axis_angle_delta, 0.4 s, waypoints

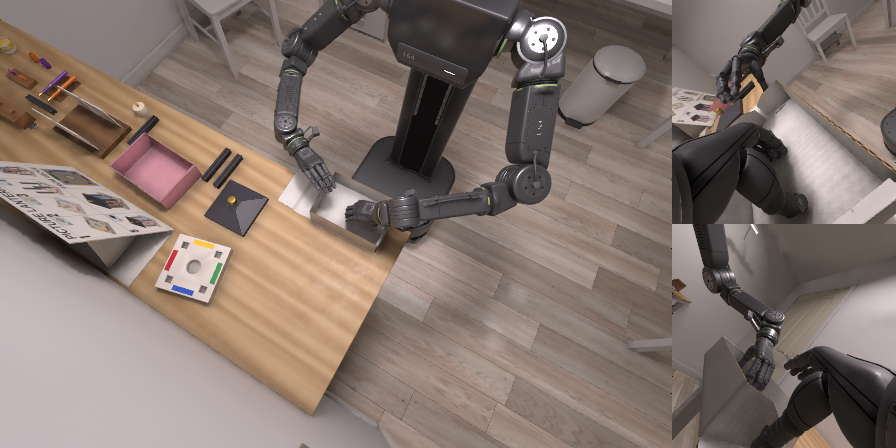R 481 -112 865, 33 67 -66, 30 59 75, 81, tips 13 -10 103, 18 89 104, 3 90 106, -11 90 102, -24 87 86. L 498 27 814, 0 0 -100, -1 100 0, 54, tips 12 -7 105, 17 -72 105, 3 -75 105, -10 -77 102, -23 -78 90. Base. Camera 869 167 1734, -32 -20 -93, -51 86 -2

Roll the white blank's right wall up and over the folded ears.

right position: -8.0 -7.1 -0.4; rotation: 0.01 -0.04 -1.00 10.3; thumb: -0.1 0.0 0.0; index: 0.0 0.0 0.0; middle: 0.0 -0.1 0.0; ring: 0.0 0.0 0.0; little: 0.0 0.1 -0.1
left position: -0.1 0.0 -0.7; rotation: 0.91 0.42 -0.05 0.2; gripper: 6.0; thumb: 0.0 0.3 0.0; index: 0.0 -0.4 0.0; middle: 0.0 -0.1 0.0; ring: 0.0 0.0 0.0; little: 0.0 0.0 0.0
base: 0.0 0.0 0.0
